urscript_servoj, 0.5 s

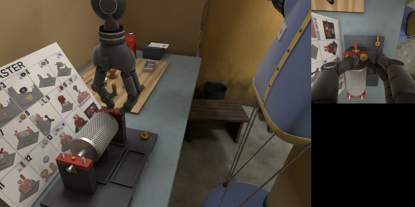R joints 122 0 -113 108 -59 24 25, 606 189 957, 0 0 -100, -99 13 0, 21, tips 0 -23 177, 15 20 178, -15 21 178. Torso joints 605. Camera 420 673 1293, 13 -83 -55, -98 -18 3
servoj([2.1346, 0.0068, -1.9799, 1.8803, -1.0214, 0.4174, 0.4317])
rq_move(220)
set_thumb([0.000, -0.023, 0.177])
set_index([0.015, 0.020, 0.178])
set_middle([-0.015, 0.021, 0.178])
set_torso([0.605])

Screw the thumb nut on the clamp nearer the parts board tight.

servoj([2.2312, -0.0404, -2.0896, 1.8900, -0.8612, 0.4669, -0.5266])
rq_move(219)
